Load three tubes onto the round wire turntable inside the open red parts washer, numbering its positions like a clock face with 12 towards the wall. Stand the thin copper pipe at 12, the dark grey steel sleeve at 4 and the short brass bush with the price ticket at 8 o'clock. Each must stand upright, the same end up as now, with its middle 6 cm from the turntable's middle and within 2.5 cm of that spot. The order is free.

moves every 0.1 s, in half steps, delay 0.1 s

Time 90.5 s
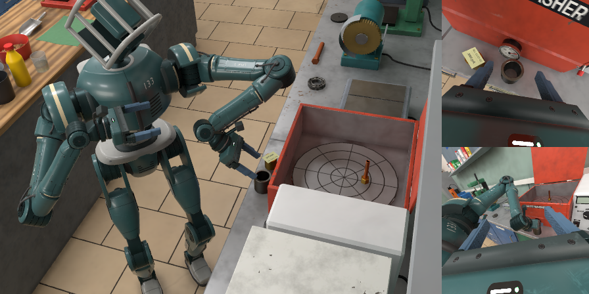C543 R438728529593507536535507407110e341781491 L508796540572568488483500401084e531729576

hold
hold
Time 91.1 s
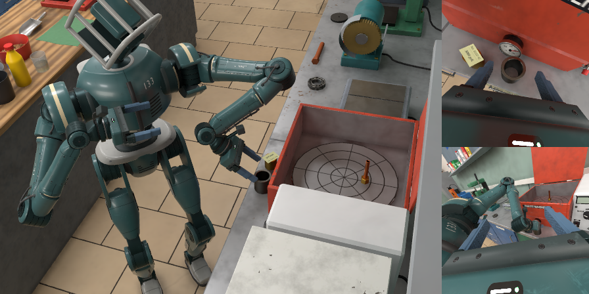C543 R438728529593507536535507407110e341781491 L509800540571569488483500401084e531731577

L524546497
L522540497
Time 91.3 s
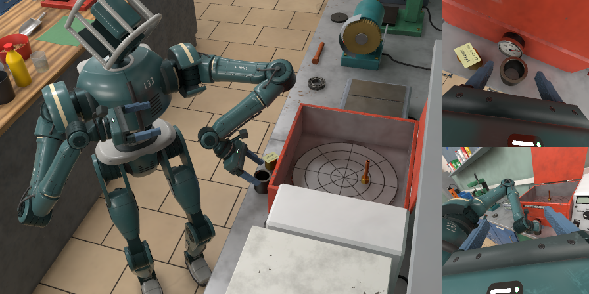C543 R438728529593507536535507407110e341781491 L511804539571569488483500401084e532733577

L518532496
L514526497e500506500
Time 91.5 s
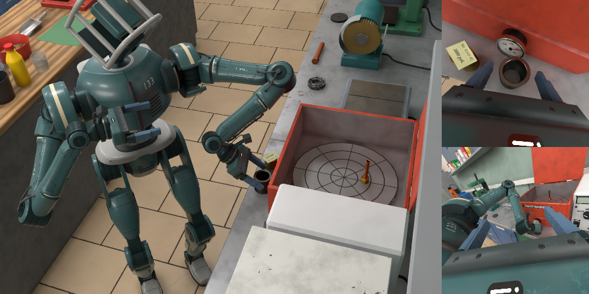C543 R438728529593507536535507407110e341781491 L514809539571569488483500401084e532735578

L510520498e500502498
L508512498
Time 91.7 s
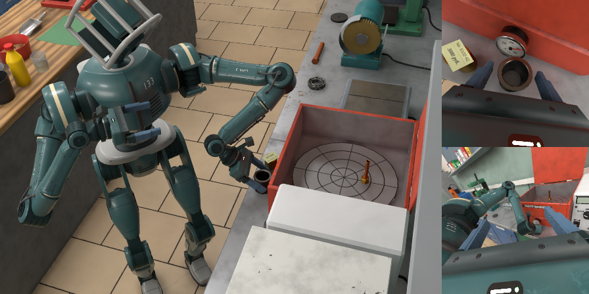C543 R438728529593507536535507407110e341781491 L515812539571569488483500401084e532736578

L504506499
hold
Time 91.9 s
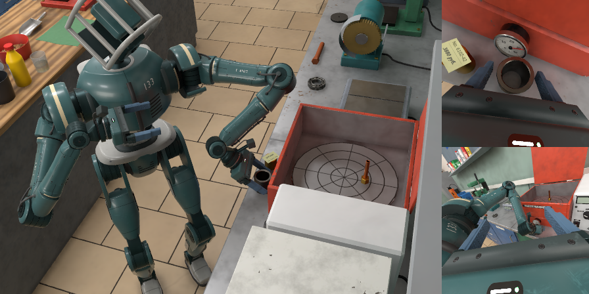C543 R438728529593507536535507407110e342781491 L516813538571569488483500401084e532736578

hold
L500500500500500500461
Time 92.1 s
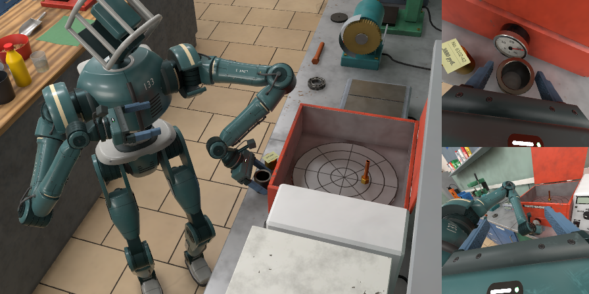C543 R438728529593507536535507407110e342781491 L516813538571569488483500401084e532736578

hold
hold
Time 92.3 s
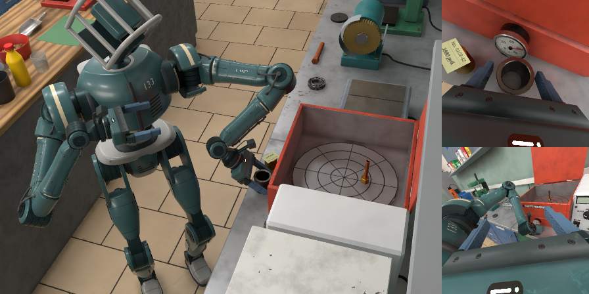C543 R438728529593507536535507407110e342781491 L516813538571569488483500401079e532736578

hold
hold
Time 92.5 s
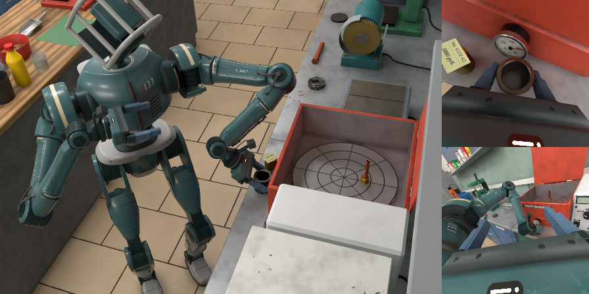C543 R438728529593507536535507407110e342781491 L516813538571569488483500401062e532736578

hold
hold
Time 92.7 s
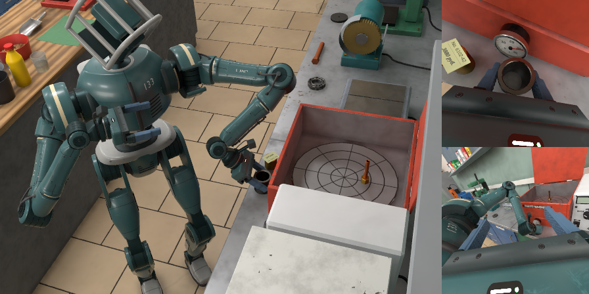C543 R438728529593507536535507407110e342781491 L516813538571569488483500401060e532736578

hold
L498490500
L496476501500502500500
L494452499
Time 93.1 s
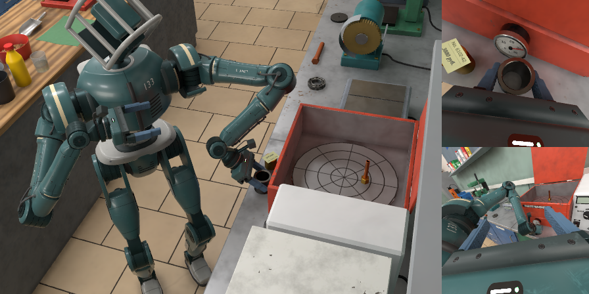C543 R438728529593507536535507407110e342781491 L516813539571569488483500401060e532736578

L491434498498504500500
L489416496500506500500e503456522
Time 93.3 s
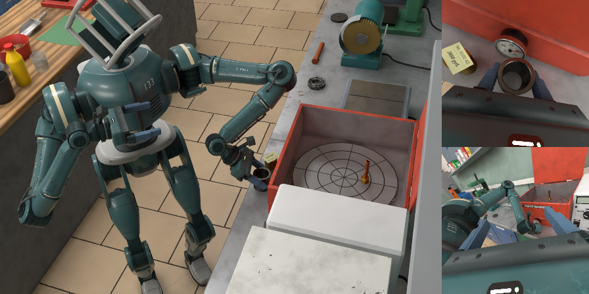C543 R438728529593507536535507407110e342781491 L516809538571569487482500402060e533734580

L490402492500508500500e499450525
L492394490500508500500e498446529
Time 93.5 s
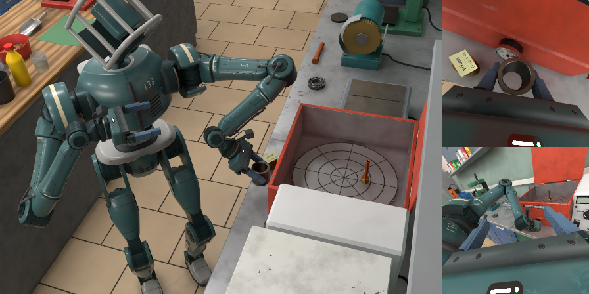C543 R438728529593507536535507407110e342781491 L515800538570569485480500402060e533730583

L495394489500508500500e500450535
L501390485500510498500e498452537
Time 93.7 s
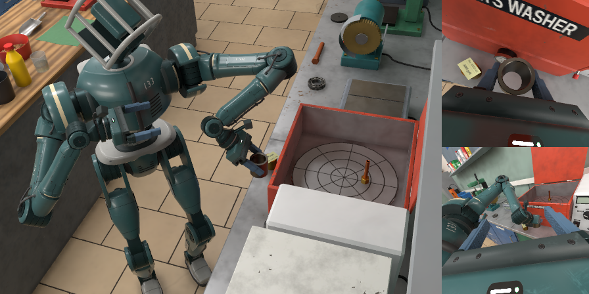C543 R438728529593507536535507407110e341781491 L514790537570570483477500403060e533724586

L506392482500510500500e497458542
L514394480500512500500e496466546
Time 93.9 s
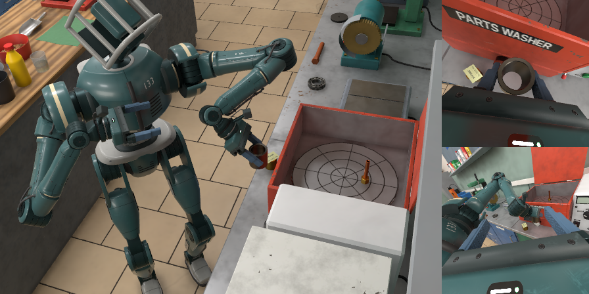C543 R438728529593507536535507407110e341781492 L514778535569569481473500404060e533719590

L526398478500514500500e497474550
L541410474500516498500
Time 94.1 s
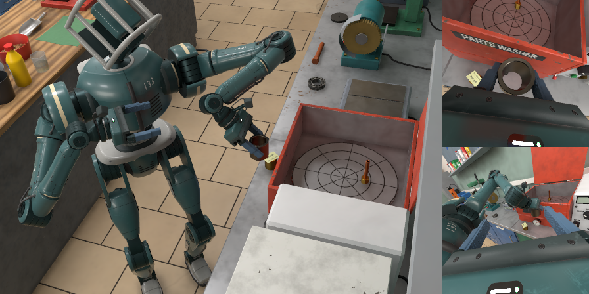C543 R438728529593507536535507407110e341781491 L515767533568570478469500405060e533716595

L555426469500516498500
L572454466498516498500
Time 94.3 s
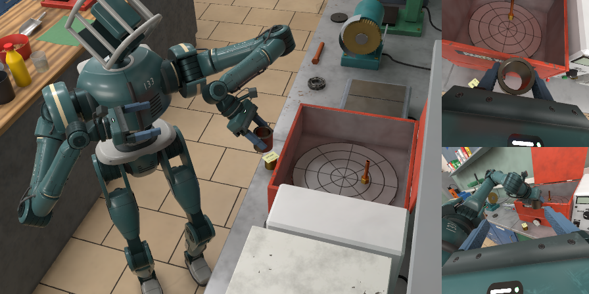C543 R438728529593507536535507407110e341781491 L519758530567570474464500407060e533714600

L586480462498518500500
L592508463500518500500
